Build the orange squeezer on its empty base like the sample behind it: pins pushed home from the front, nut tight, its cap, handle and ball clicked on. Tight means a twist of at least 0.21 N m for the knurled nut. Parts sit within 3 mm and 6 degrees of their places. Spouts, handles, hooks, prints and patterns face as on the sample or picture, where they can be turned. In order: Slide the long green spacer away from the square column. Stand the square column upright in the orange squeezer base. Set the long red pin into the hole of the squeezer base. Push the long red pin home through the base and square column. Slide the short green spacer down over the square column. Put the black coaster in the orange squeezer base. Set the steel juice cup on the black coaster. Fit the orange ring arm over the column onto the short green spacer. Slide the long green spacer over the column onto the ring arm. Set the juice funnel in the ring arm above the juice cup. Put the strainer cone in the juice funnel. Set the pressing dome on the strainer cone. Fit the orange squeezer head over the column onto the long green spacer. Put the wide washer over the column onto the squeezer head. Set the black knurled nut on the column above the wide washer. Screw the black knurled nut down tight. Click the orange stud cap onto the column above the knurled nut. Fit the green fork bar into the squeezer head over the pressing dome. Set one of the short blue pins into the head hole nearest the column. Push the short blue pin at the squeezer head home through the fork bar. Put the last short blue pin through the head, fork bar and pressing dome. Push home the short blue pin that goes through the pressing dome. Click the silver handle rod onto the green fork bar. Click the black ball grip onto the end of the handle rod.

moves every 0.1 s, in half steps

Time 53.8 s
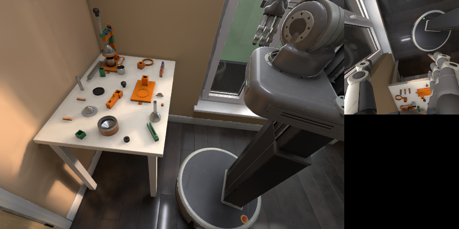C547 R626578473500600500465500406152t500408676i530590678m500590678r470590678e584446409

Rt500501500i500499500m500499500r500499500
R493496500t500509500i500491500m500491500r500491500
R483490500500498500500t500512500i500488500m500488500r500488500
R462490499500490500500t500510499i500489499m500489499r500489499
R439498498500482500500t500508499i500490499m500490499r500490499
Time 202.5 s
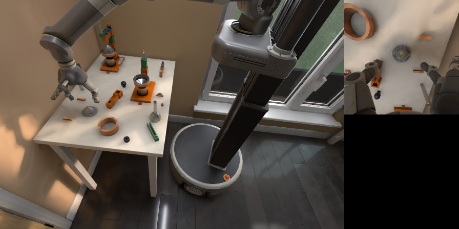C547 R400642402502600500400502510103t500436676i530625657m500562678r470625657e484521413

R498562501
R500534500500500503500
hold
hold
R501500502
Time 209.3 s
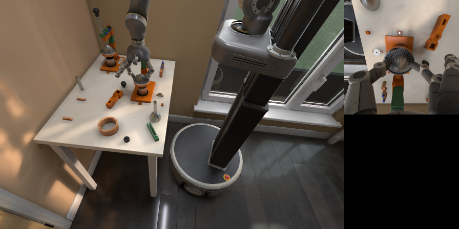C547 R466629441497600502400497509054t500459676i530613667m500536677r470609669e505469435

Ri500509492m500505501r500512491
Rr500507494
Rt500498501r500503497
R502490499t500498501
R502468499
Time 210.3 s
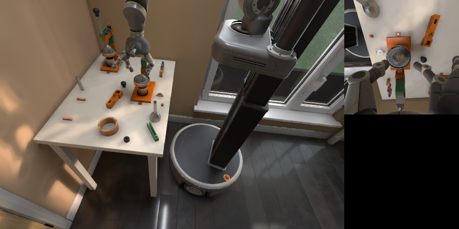C547 R466620439497600503402497518063t500455676i530624657m500542678r470624657e511462432

R491496467498530501500
R489498458500538503500
R486498448501548502500
R483498440501554502500
R484500437500556503500
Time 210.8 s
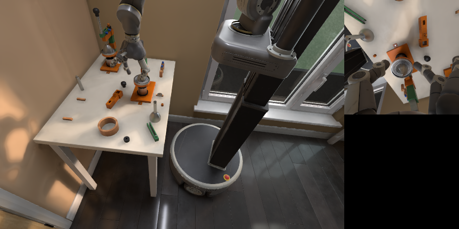C547 R462619426497600504418495557063t500456676i530624657m500542678r470624657e510462418

R483502440500556503500
R484502442501554502500
R486502448501546502500
R489504458501538502500
R492506469501530502500
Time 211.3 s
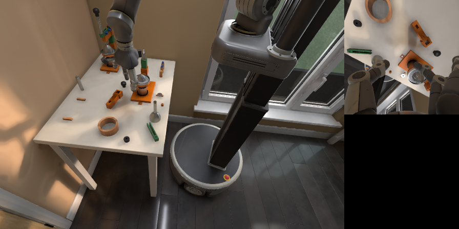C547 R458619412497600506454494588063t500456676i530624657m500542678r470624657e511466401

R494508475501524502500
R496514481501520502500
R496526488501516502500
R498526497500510500500
hold
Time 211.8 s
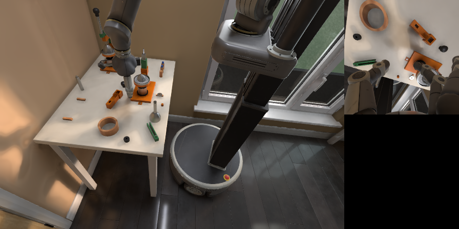C547 R456624407498600507471493595063t500456676i530624657m500542678r470624657e509471394

R500502500
hold
hold
B496500500
B485500500
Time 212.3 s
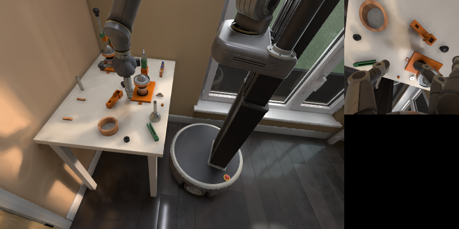C547 R457625407498600507470493595063t500456676i530624657m500542678r470624657e509471394

B469500500
R506496498 B456500500
B448500500
B447500499
B452500499
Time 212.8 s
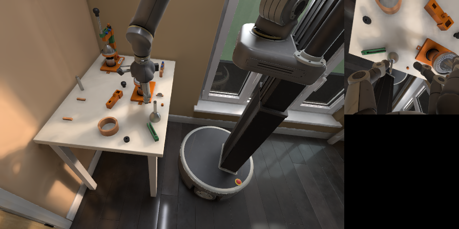C547 R479625398498600507470493595063t500456676i530624657m500542678r470624657e531471385

B462500500
B476500500
hold
hold
R492504503 B500500500
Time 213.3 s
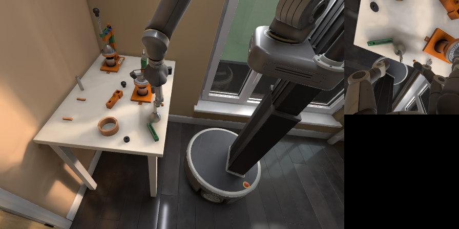C547 R489625395498600507471493595063t500456676i530624657m500542678r470624657e542471381

R494502502
R500500500
hold
hold
hold
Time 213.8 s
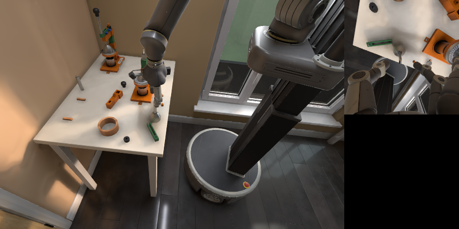C547 R489625395498600507471493595063t500456676i530624657m500542678r470624657e541472382

hold
hold
R501516502t500505500m500496500
R503534500500502500500t500513500m500488500
R503540500m500488500
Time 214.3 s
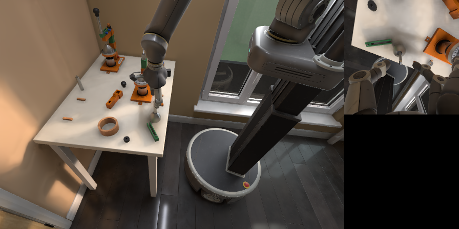C547 R489629395498600507471493596055t500460676i530624657m500538678r470624657e539474381

R502538499501502502500m500492500
R502534499t500507498i500498502m500492498r500498502
R502528499t500504500i500501500m500497500r500501500
R500520500t500506498i500499501m500493498r500499501
R501516502t500512497i500494505m500483495r500494505
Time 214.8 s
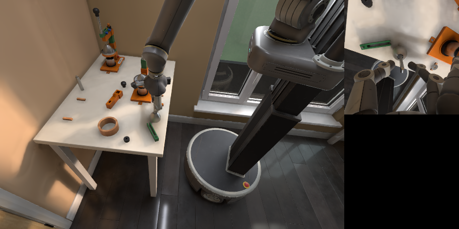C547 R489637395498600507472492596032t500471676i530624657m500526677r470624657e535481381

R500508500500500500500t500503499i500499500m500496499r500499500
Rt500497501i500502498m500505502r500502498
Rt500495502
hold
Rt500502501m500497501
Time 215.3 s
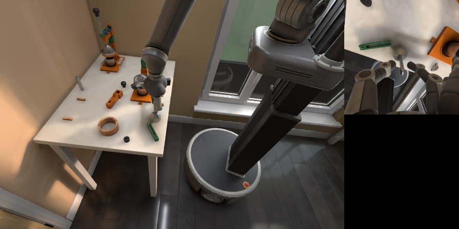C547 R489638395498600507472492596030t500472676i530624657m500525678r470624657e535482381

Rt500504500
Rt500505500m500495500
Rt500505500m500495500
Rt500505500m500495500
Rt500505500m500495500
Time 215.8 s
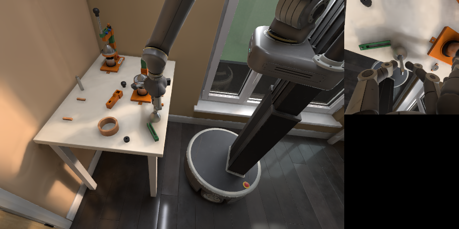C547 R489638395498600507472492596017t500478676i530624657m500519678r470624657e535482381

Rt500505500m500495500
Rt500505500m500495500
Rt500505500m500495500
Rt500505500m500495500
Rt500501500m500499500
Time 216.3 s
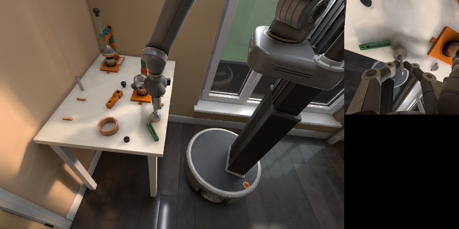C547 R489638395498600507472492596005t500485676i530624657m500513679r470624657e535482381

Rt500506497i500498502m500489495r500498502
R501500502t500513494i500495505m500479489r500495505
Rt500518491i500493506m500472484r500493506
R500496500i500492506m500473486r500492506
R500480500i500492506m500473486r500492506
R500458500500498500500i500492506r500492506
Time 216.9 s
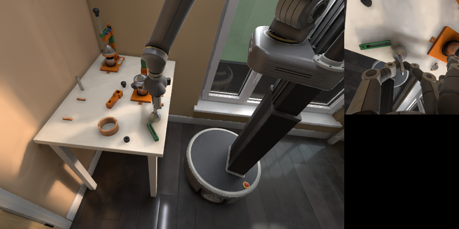C547 R489637395498600507472492596001t500486675i530615665m500511677r470615665e536480381

R500430500500486500500i500492505r500492505
R498406504502472499500i500492505r500492505
R492398516500458497500i500492505r500492505
R484402532500448497500i500492505r500492505
R475416553500446497500
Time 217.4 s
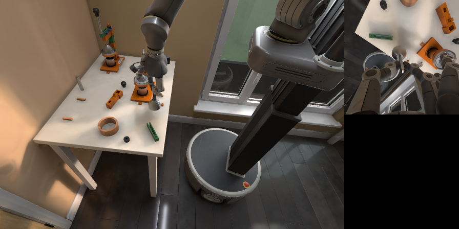C547 R488613398496600507445492583001t500486675i530603673m500511677r470603673e547463387

R466428568500446497500
R459442580502444499500
R456454585502444499500
R454464589502446499500
R455468591502446499500
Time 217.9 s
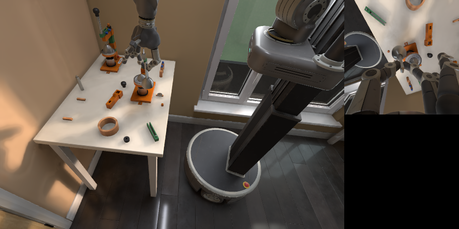C547 R477598420494600505410492543001t500486675i530600675m500511677r470600675e548458407

R457472587502448499500
R460476577502456499500
R470484560502472499500
R480494540501486502500
R490512520501494502500
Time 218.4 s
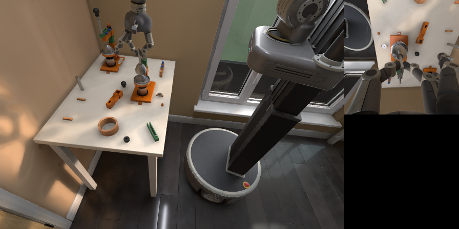C547 R467593439493600504401493510001t500486675i530599675m500511677r470600675e546460421

R498526507
R501522502
R500506500
hold
hold
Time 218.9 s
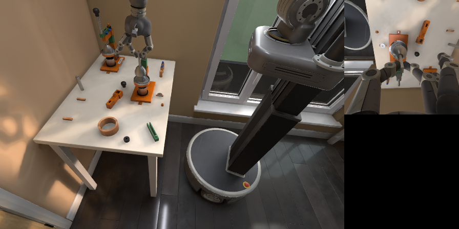C547 R467597439493600505401493510001t500486675i530599675m500511677r470600675e543462421

hold
hold
hold
R506498501500494503500
R510498503501490504500
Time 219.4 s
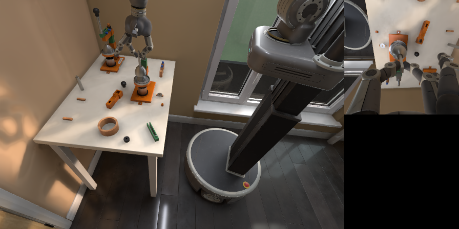C547 R467597439493600505401492509001t500486675i530599675m500511677r470600675e544462422

R507504502
R503510500
R499516498
R499516498
R500520500
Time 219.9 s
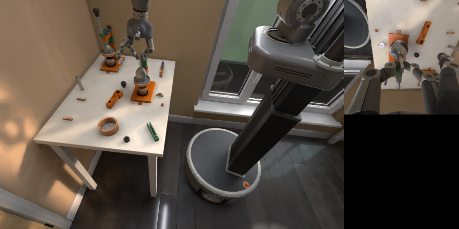C547 R468601440491599505401491505001t500486675i530599675m500511677r470600675e543462422

R500528500
R500528500
R500522500
R503514500
R503508500
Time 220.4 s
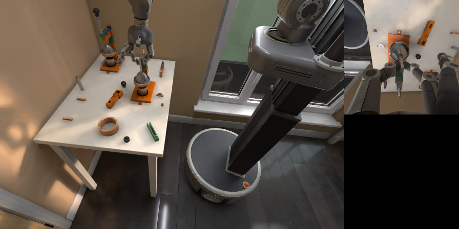C547 R468607440491599505401491505001t500486675i530599675m500511677r470600675e540466423

hold
R500500500
R500500500500498500500
hold
hold
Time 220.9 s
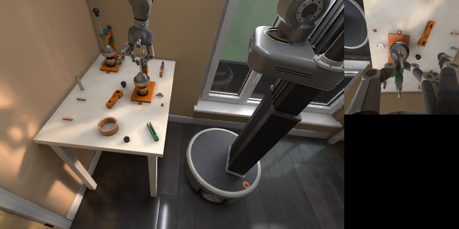C547 R468608440491599505401491504002t500486675i530599675m500511678r470598675e540466423

Rt500513494m500479490r500499500
Rt500504498m500493497
Rt500499500m500501500r500501500
Rt500498500m500502500r500501500
Rt500497500m500503500
Rt500496500m500503500
Rt500487500i500512493m500513500r500512493
Rt500483500i500518488m500518500r500514491
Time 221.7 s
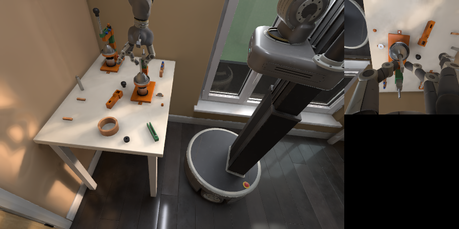C547 R468608440491599505401491504020t500477675i530606671m500521678r470607671e540466423

Ri500518487r500512492
Rt500491500i500512491r500513490
Ri500509493r500514489
hold
R500496500i500503497r500505496
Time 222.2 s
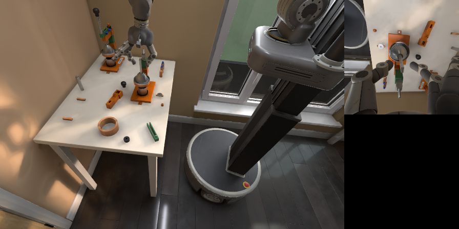C547 R468608440491599505401491504043t500466675i530623658m500532678r470622659e540466423

R500478500i500501499r500503498
R500458500i500501499
R500442500500502500500i500503497
R500438500
R496448498499502498500
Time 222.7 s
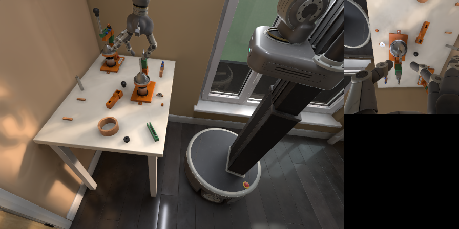C547 R468596440491599505401490505044t500465675i530623659m500532678r470624657e546460422

R489464496499504498500
R477482492
R465498486499504498500
R451516481499506498500
R441532477499508498500
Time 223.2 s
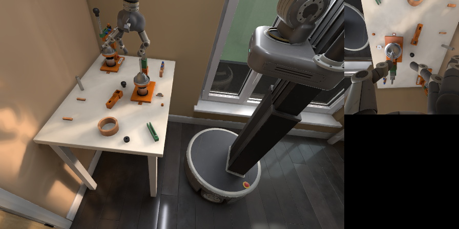C547 R459593436492600504401492510044t500465675i530622659m500532678r470624657e543463421

R431546474499508498500
R427556472498508501500
R427562472498510501500
R430564472497510500500
R435570476497510500500
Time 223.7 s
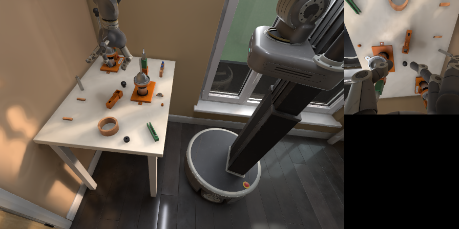C547 R439610428495600503402495519044t500465675i530622659m500532678r470624657e527485417

R442578478498510501500
R455586483498510501500
R468592487498510501500
R484596495498508501500
R494594499498506501500
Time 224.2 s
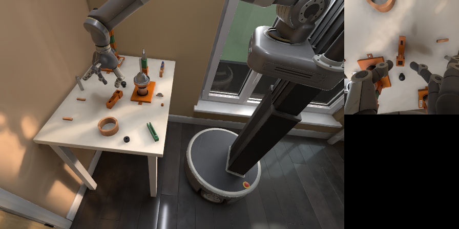C547 R430634425497600502404496528044t500465675i530622659m500532678r470624657e517513416

R500578503
R501558502500502503500
R500530500
R500508500
R500500500
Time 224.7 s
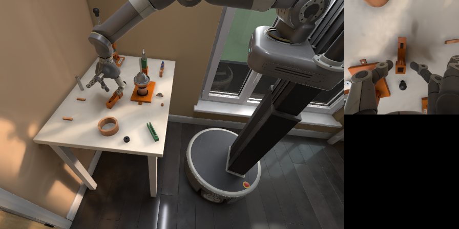C547 R430645425496600501405496529044t500465675i530622659m500532678r470624657e516523416

hold
hold
hold
hold
R500516500
R498532501
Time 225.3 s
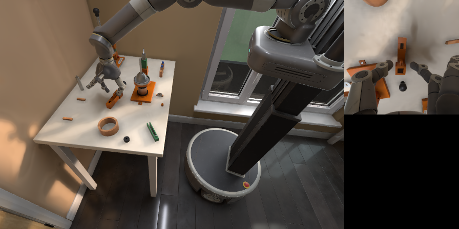C547 R430647425496600501405496529044t500465675i530622659m500532678r470624657e516524416

R498538501
R498534501
R501530502
R501526502
R500520500
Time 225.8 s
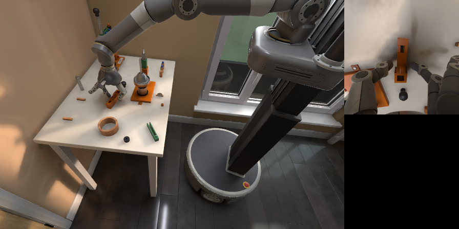C547 R430656425496600501405496529044t500465675i530622659m500532678r470624657e516533417

R500514500
R500506500
R500502500
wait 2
Rt500503500i500502498m500496500
Rt500511500m500488500
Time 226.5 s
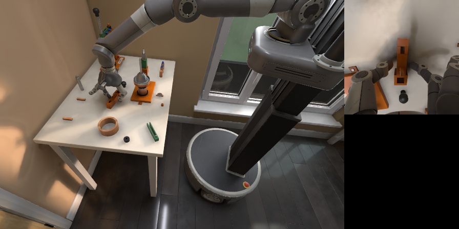C547 R430657425496600501405495529043t500466675i530622659m500532678r470624657e516535417

hold
Rt500511500i500503497m500490500
Rt500504500m500495500
Rt500499500m500499500
Rt500509497i500502498m500484494r500497503
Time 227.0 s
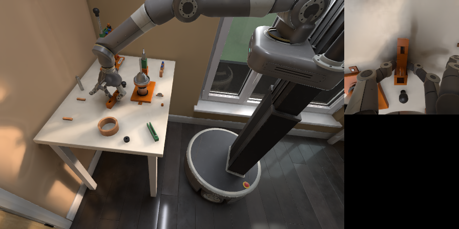C547 R430657425496600501405495529022t500475676i530621661m500520678r470624657e516535417

Rt500520492i500499501m500469485r500493506
R500498500t500527488i500495504m500461478r500493506
R500480500t500525488i500493505m500463479r500492506
R500458500t500525489i500492506m500463480r500492506
R500430500498498501500i500492505m500464481r500492506
